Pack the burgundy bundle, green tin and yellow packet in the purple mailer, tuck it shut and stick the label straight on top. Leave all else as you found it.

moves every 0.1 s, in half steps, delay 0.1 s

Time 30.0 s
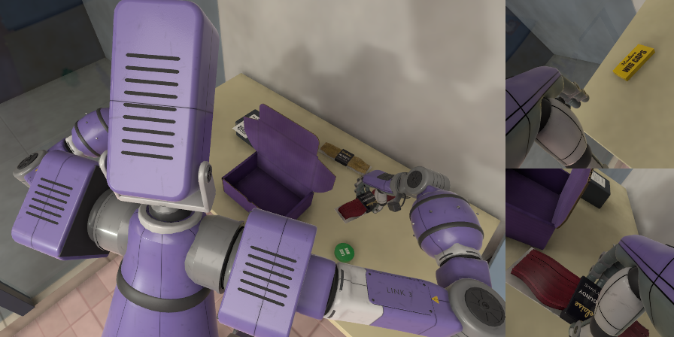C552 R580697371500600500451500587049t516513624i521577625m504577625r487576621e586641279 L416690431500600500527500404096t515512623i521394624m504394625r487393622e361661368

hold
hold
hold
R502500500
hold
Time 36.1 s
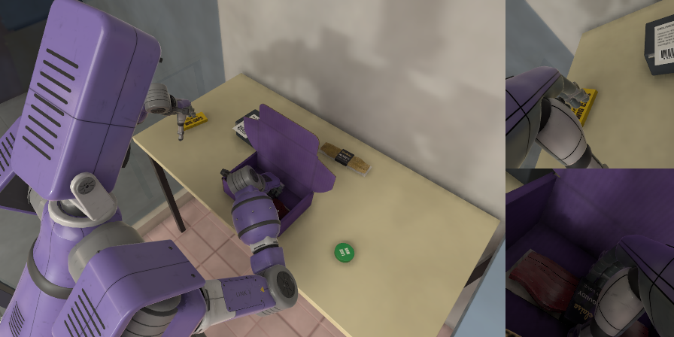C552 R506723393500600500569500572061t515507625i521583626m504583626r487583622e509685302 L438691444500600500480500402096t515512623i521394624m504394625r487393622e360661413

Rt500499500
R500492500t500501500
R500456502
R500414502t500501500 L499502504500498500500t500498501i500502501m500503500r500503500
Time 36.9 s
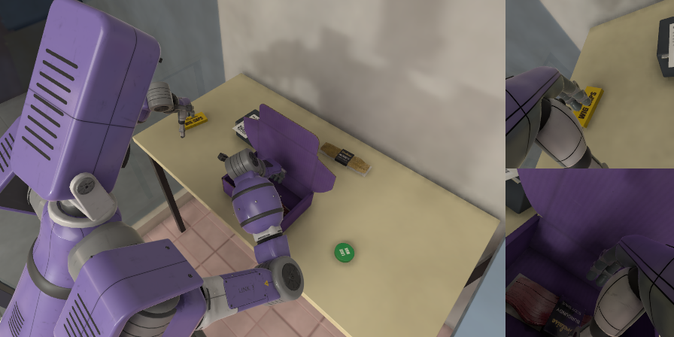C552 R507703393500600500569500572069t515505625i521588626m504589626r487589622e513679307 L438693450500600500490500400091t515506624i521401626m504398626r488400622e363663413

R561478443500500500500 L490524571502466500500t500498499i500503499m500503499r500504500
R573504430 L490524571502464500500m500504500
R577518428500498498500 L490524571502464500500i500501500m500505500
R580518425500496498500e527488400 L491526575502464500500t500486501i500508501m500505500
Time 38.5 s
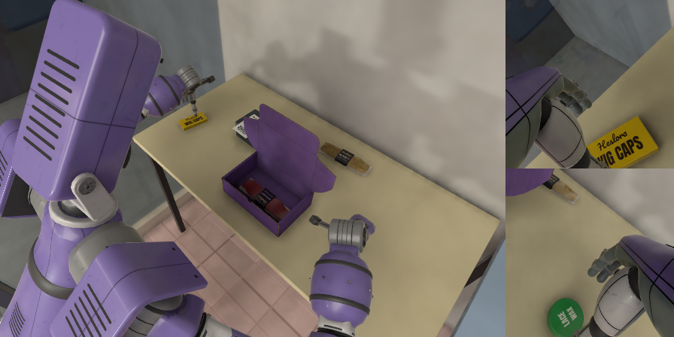C552 R565706345500600500569500573080t514499625i521594626m504595626r487595622e525665255 L432706490500600500554500416080t515501625i521406625m504406625r488405622e390667417

hold
hold
R498500502
L502500500
R498500502
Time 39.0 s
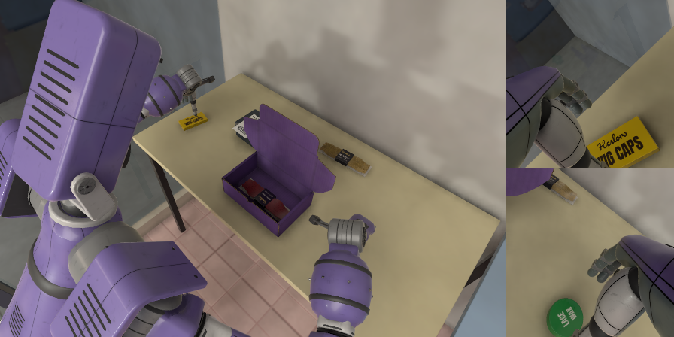C552 R564706345500600500569500572080t514499625i521594626m504595626r487595622e525665256 L432706490500600500554500416080t515501625i521406625m504406625r488405622e390667417

hold
hold
hold
R500536500 L502536500
R502570500 L504570501
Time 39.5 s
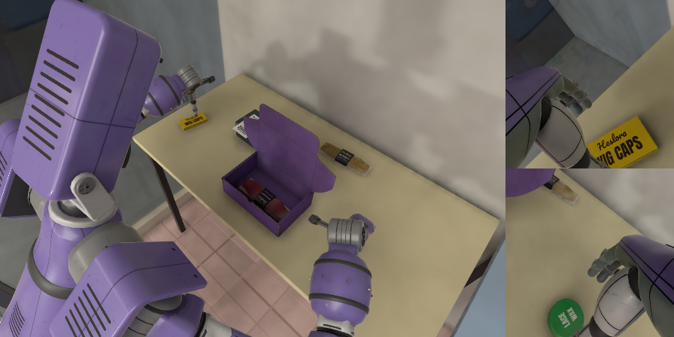C552 R564707345500600500569500572080t514499625i521594626m504595626r487595622e525665256 L432707490500600500554500416080t515501625i521406625m504406625r488405622e390667417

R502572500 L502570502
R502552500 L500552500
R500540500 L500540500
R498538498e496508503 L500538500
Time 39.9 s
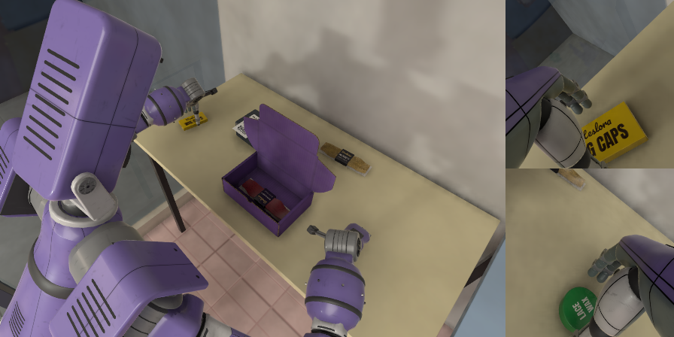C552 R565721345500600500569500572080t514499625i521594626m504595626r487595622e522671256 L433721490500600500554500416080t515501625i521406625m504406625r488405622e393671414

R500526500 L500526500
R502508500
hold
Rt501501500i500498500m500498500r500497500 Lt500498500i500503500m500503500r500503500
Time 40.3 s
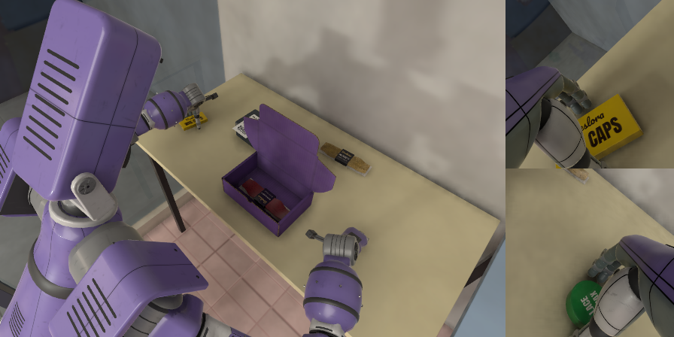C552 R565724345500600500569500572080t514499625i521594626m504595626r487595622e522671257 L433724490500600500554500416080t515501625i521406625m504406625r488405622e393672414

Rt501503500i500496500m500496500r500495500 Lt500496500i500506500m500505500r500505500
Rt500503500i500496500m500496500r500495500 Lt500496500m500505500r500505500
Rt500503500i500496500m500495500r500495500 Lt500496500i500506500m500505500r500505500
Rt500503500i500496500m500495500r500495500 Lt500496500i500506500m500505500r500505500
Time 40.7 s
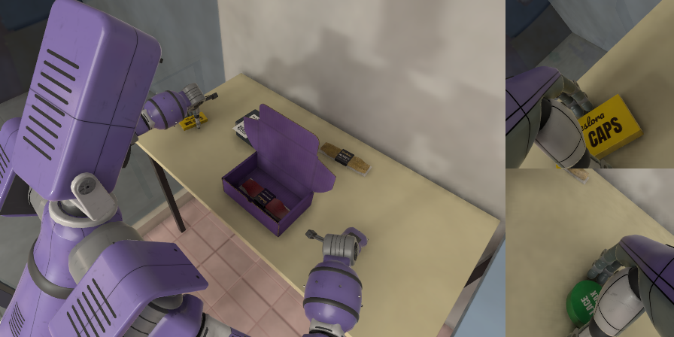C552 R565724345500600500569500572072t515502625i521590626m504590626r487589621e522671257 L433724490500600500554500416069t515496625i521413625m504412625r488411622e393672414

Rt500503500i500496500m500495500r500495500 Lt500496500i500506500m500505500r500505500
Rt500503500i500496500m500495500r500495500 Lt500496500i500505500m500505500r500505500
Rt500503500i500496500m500495500r500495500 Lt500496500i500505500m500505500r500505500
Rt500503500i500496500m500495500r500495500 Lt500496500i500505500m500505500r500505500
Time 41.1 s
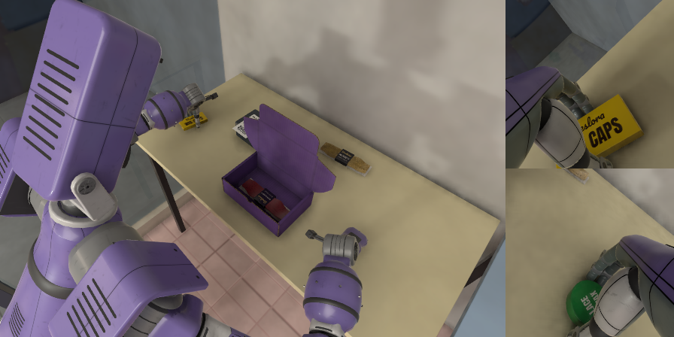C552 R565724345500600500569500572064t515506625i521585626m504584626r487583621e522671256 L433724490500600500554500416059t515492625i521419625m504417625r488416622e393672414

Rt500503500i500496500m500495500r500495500 Lt500496500i500505500m500505500r500505500
Rt500504500i500495500m500494500r500495500 Lt500496500i500505500m500505500r500505500
Ri500495500m500494500r500495500 Lt500501500i500499500m500505500r500505500
Rt500504500i500495500m500494500r500495500 Lt500495500i500502500m500501500r500506500
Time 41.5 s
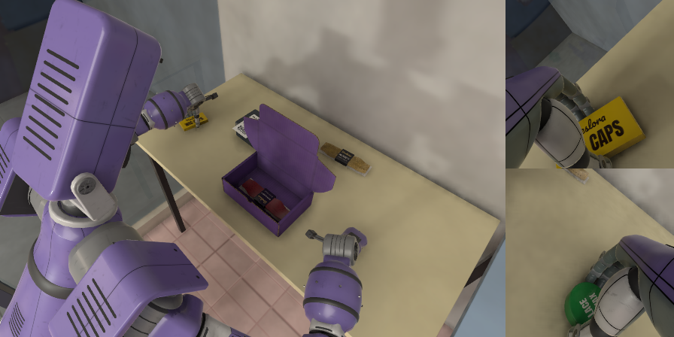C552 R565724345500600500569500572054t515509625i521579626m504578626r487576622e522671257 L433724490500600500554500416053t515491625i521423625m504423626r488423622e393672414

Rt500499500i500495500m500500499r500495500 Lt500484499i500507499m500502499r500504500
Ri500495500r500495500 Lt501473496i500513498m500505498
Rt500506500i500498500m500497499r500497500 Lt501472495i500514497m500507498r500504499
Rt501518498i500494498m500493499 Lt501472495i499516497m500509498
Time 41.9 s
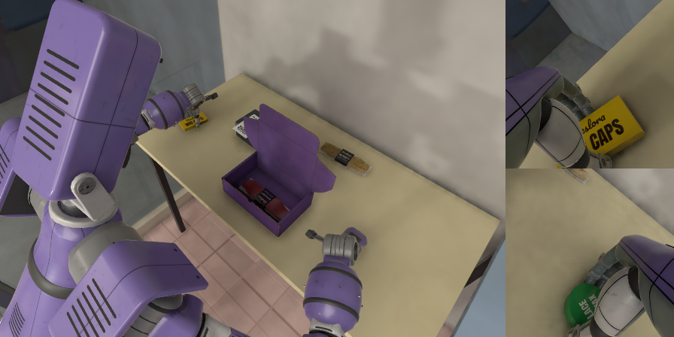C552 R565724345500600500569500572054t515507625i521575626m504577625r487571622e522671257 L433724490500600500554500416049t516488625i521424625m504424625r487424622e393672414

Rt501527496i500489497m500491498 Lt500473495
R500492500t501527496i500486497m500491498 L500492500
R498458502t501527495i500484497m500488497r500498500 L502454498i500516497e488484510
R495422505 L507418491500502500500e480474514
